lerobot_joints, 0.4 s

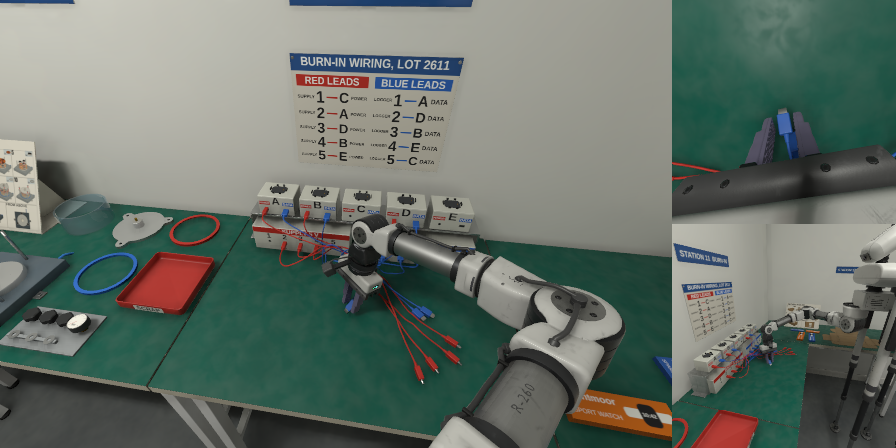R joints 50 88 -102 100 98 -77 -85, 722 32 27, -13 15 -98, 73 69 1, 26. Torso joints 654. Base. Head 7 39. Camera 255 11 657, 77 10 -63, 13 -99 0
{"j1.pos": 49.6, "j2.pos": 88.5, "j3.pos": -101.7, "j4.pos": 99.7, "j5.pos": 97.8, "j6.pos": -77.0, "j7.pos": -85.1, "grip.pos": 23, "t1.pos": 654.2, "forward.pos": 0.0, "left.pos": 0.0, "turn_left.pos": 0.0, "pan.pos": 7.2, "tilt.pos": 38.7}

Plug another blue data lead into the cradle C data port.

{"j1.pos": 49.6, "j2.pos": 88.2, "j3.pos": -101.9, "j4.pos": 99.6, "j5.pos": 97.5, "j6.pos": -76.8, "j7.pos": -85.2, "grip.pos": 0, "t1.pos": 654.2, "forward.pos": 0.0, "left.pos": 0.0, "turn_left.pos": 0.0, "pan.pos": 7.2, "tilt.pos": 38.7}
